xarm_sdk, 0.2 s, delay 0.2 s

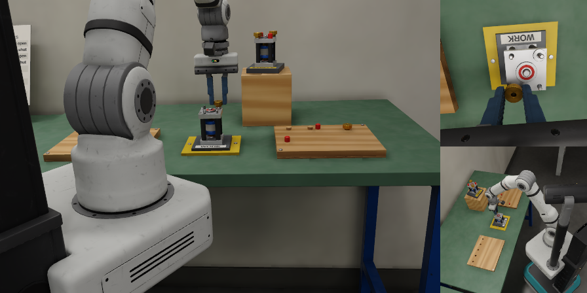R 534 184 125, 0 -1 -100, -58 82 0, 24. Base. Camera -334 -542 383, 72 61 -33, 63 -78 -4
arm.set_servo_cartesian([533.8, 183.8, 124.7, -179.8, -0.5, -144.8])
arm.set_gripper_position(182)
base.move(0.0, 0.0, 0.0)

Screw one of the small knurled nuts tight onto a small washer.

arm.set_servo_cartesian([534.7, 184.7, 124.0, -179.8, -0.5, -144.8])
arm.set_gripper_position(298)
base.move(0.2, 0.0, 0.0)
